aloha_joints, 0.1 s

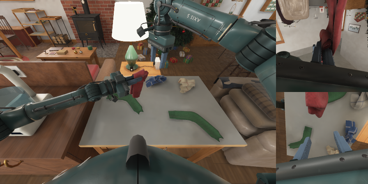R joints 100 17 -82 67 -86 104 -68, 546 -91 1086, 0 0 -100, 88 47 -1, 60. L joints 55 45 -74 111 36 0 14, 499 -3 1028, 47 -88 -1, 85 45 26, 6. Torso joints 393. Base. Head 0 45. Camera 111 0 1324, 71 0 -71, 0 -100 0
[0.967, 0.791, -1.289, 1.929, 0.622, 0.000, 0.243, 0.06, 1.740, 0.304, -1.430, 1.167, -1.494, 1.814, -1.178, 0.55, 0.393, 0.000, 0.000, 0.000, -0.001, 0.786]

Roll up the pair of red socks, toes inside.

[0.980, 0.793, -1.304, 1.926, 0.845, 0.009, 0.471, 0.04, 1.740, 0.304, -1.430, 1.167, -1.494, 1.814, -1.179, 0.55, 0.393, 0.000, 0.000, 0.000, -0.001, 0.787]
